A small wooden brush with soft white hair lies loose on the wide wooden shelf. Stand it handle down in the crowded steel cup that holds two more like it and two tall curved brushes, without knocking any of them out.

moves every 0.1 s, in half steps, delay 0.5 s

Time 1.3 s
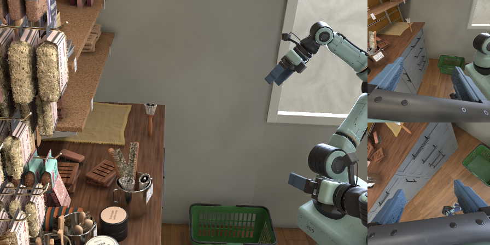C529 R590667631441581500551537578094e685665628 L589672489467536587593529523094e673650476

hold
R500494500e495500511 L500494500
R500480500e489496527 L500480500e500480500
R498462500e480488538 L498460500e500460498
R496448498e476476537 L496444498e500446498
R496440498e473470529 L496438498e500440498
R498442498500500500500e474470523 L498444498e500438498
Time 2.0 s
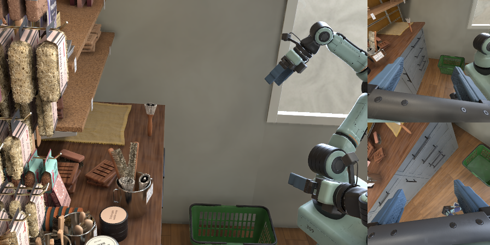C529 R590667631441581500551537578094e684665628 L589672489467536587593529523094e673650476

R502454500e478476520 L502456500e502436498
R502474502e484488520 L504476500e504448498
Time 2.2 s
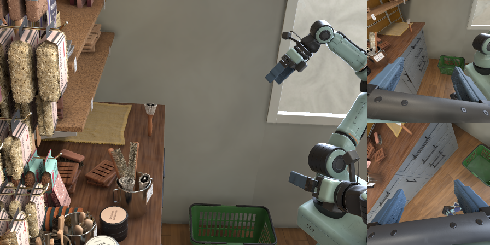C529 R590665631441581500550537578094e684665630 L589669489467536587593529523094e673649476

Re491498513
hold
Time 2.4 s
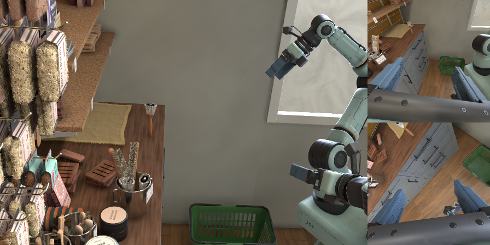C529 R590660631441580500550538578094e681663634 L588664489467536587593529523094e673644475

hold
L502496504
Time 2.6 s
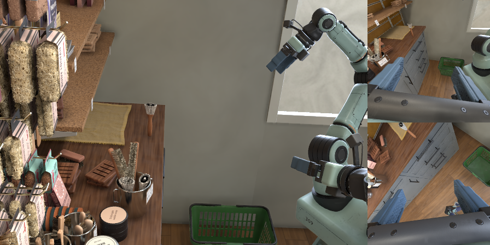C529 R589655631440580500550538578094e679660636 L588658489467536587593529523094e673639475

R500498498
hold
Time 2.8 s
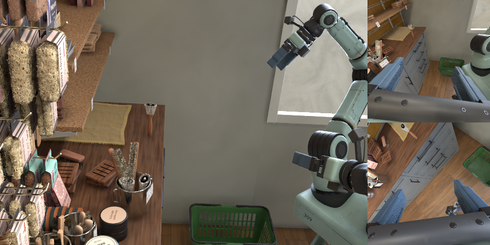C529 R589652631440580500550538578094e677658638 L588656489467536587593529523094e673633475

R490504501502498500500 L500500500
R474510505504494498494
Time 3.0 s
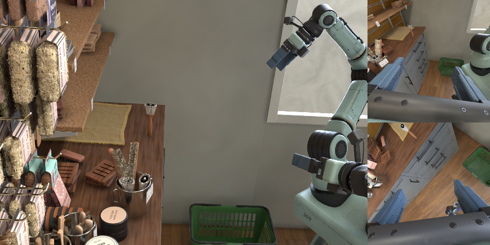C529 R590653631441581500551537578094e677659638 L589657489467536587593529523094e673632475

R446520506508486497500
R418530506512480497493
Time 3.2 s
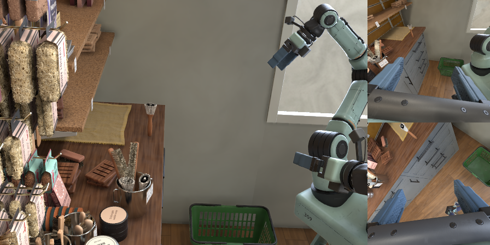C529 R590653631441580500550538578094e677659638 L589657489467536587593529523094e673632475

R398538508514474497500
R389544511516472494496
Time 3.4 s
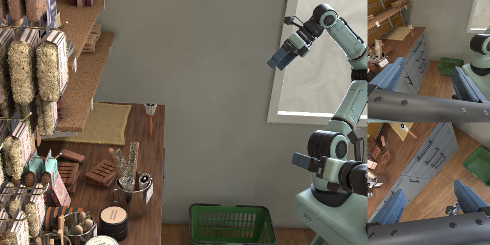C529 R590653631441580500550537578094e677659638 L588657489467536587593529523094e673632475

R385544512517470494500
R383546512518470496495
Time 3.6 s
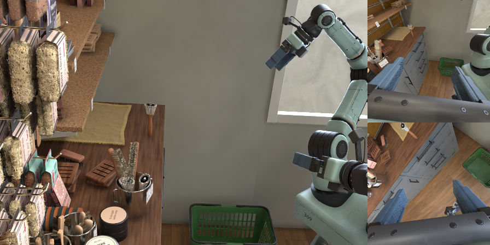C529 R587654631441581500549536579088e676659639 L589657489467536587593529523094e673632475

R381544512518470496500
R381544512518470496496
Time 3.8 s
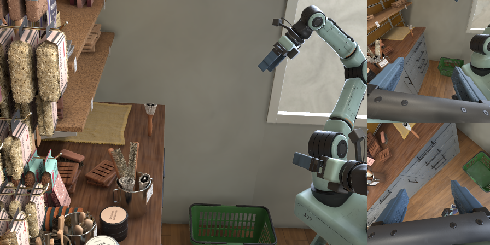C529 R579657632442582499544532584083e671658641 L589657489467536587593529523094e673632475

R381544512518470496500
R383546512518470496495
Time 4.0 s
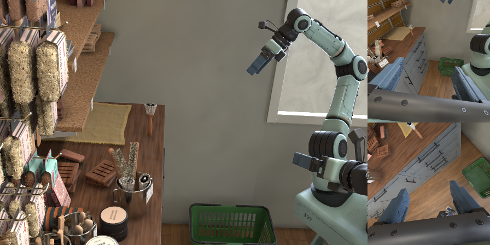C529 R569661633444583497536527589079e664656645 L589657489467536587593529523094e673632475

R383546514516470496500
R383544514516470496496e389506495
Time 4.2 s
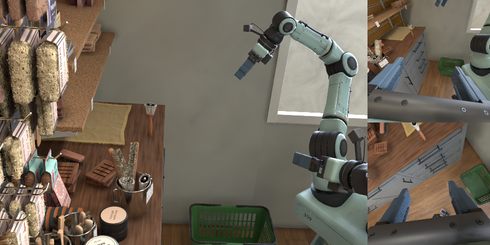C529 R558665634446584496528522594074e655655647 L589657489467536587593529523094e673632475

R397538513516474496500
R420528508512480499500e417520498
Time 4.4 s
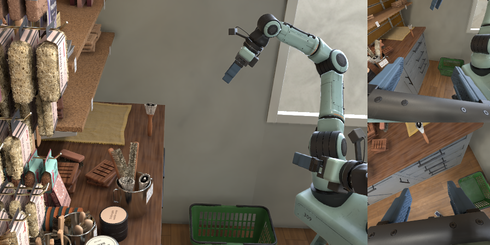C529 R547669635448585496519516597070e646654648 L589657489467536587593529523094e673632475

R441520508510486499500e427544512
R450516507508488499500e416578525
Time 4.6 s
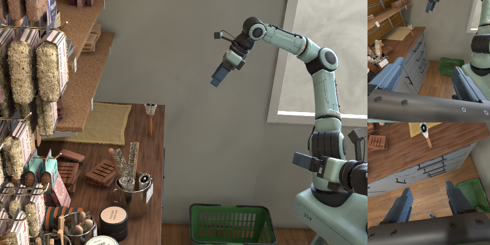C529 R536673636450586495509511599065e636653648 L589657489467536587593529523094e673632475

R450518507508488499495e390620527
R460518504e395622517
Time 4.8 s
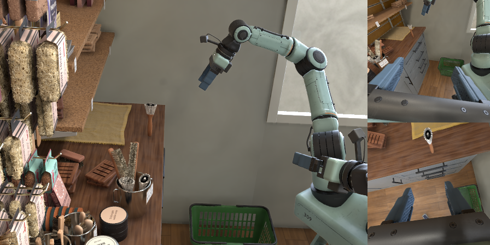C529 R526678637451587495500506600061e626653648 L589657489467536587593529523094e673632475

R478514502502496498500e428582503
R494506501
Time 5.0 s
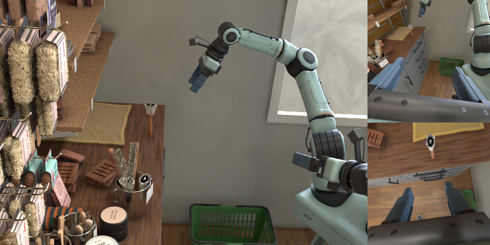C529 R519680638452588495494502600061e618654647 L589657489467536587593529523094e673632475

hold
hold
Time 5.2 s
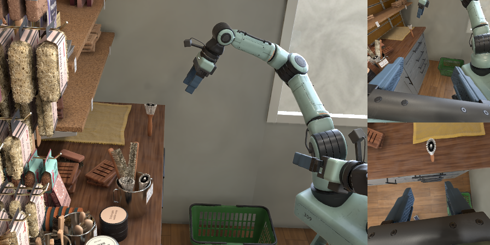C529 R515681639453588496490499599056e611661649 L589657489467536587593529523094e673632475

hold
hold
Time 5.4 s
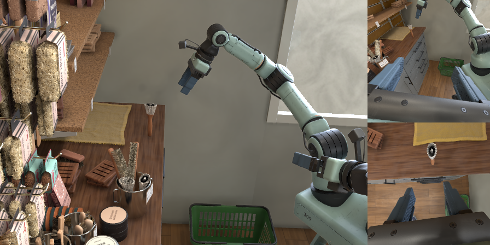C529 R511683639453588495487498599056e600673651 L588657490467536587593529523094e673632475

R502498502
R504492504500502502500
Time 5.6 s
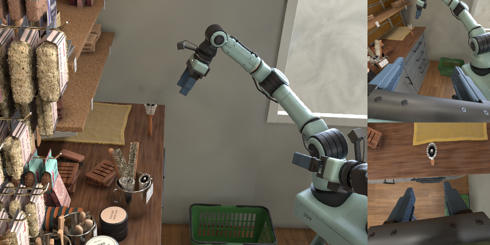C529 R511683639454589495487498599056e597677651 L589657489467536587593529523094e673632475

R509482509500504502500
R514470515500506504500e522474500
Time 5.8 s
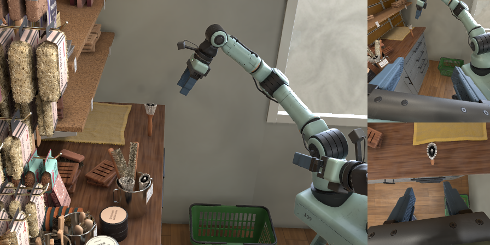C529 R511683639454589495487498599056e597677651 L589657489467536587593529523094e673632475

R520458520500508504500e532462499
R527446523501510506500e542454498
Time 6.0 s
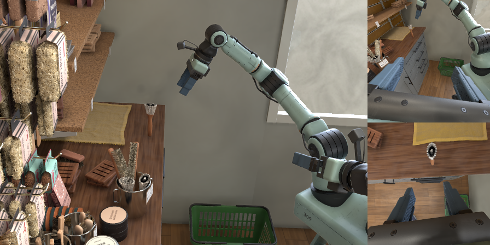C529 R511683639454589495487498599056e597677651 L589657489467536587593529523094e673632475

R532436523501512508500e544448496
R534428521503512508500e549438487
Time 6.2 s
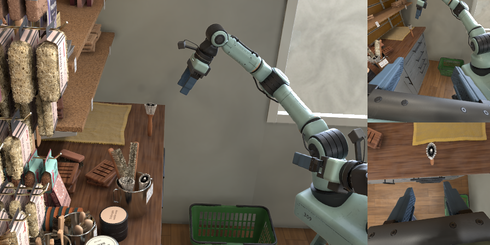C529 R511683639453588496487498599056e597676651 L589657489467536587593529523094e673632475

R538422516503514508500e552430479
R539416508505514508500e551424469
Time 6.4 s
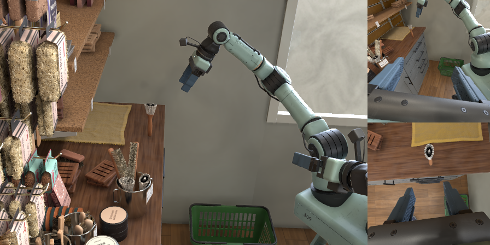C529 R512680641452588497489498599056e598675651 L589657489467536587593529523094e673632475

R538414500505516508500e550422461
R531414489505516508500e547420449
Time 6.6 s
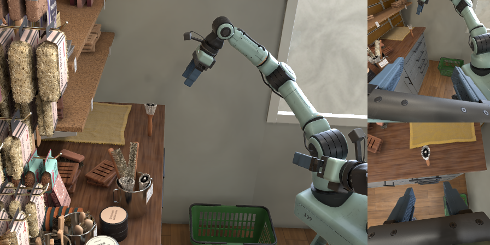C529 R515674643450587499493498600056e602670651 L589656489467536587593529523094e673632475

R524418477505516508500e542420437
R517426466507514505500e533422426
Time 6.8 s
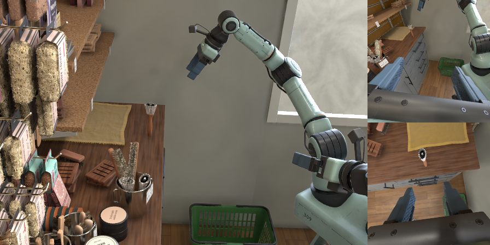C529 R518668645448586501497496600056e606665650 L589657489467536587593529523094e673632475

R508436457506514503500e520428420
R493452450506514501500e507434413
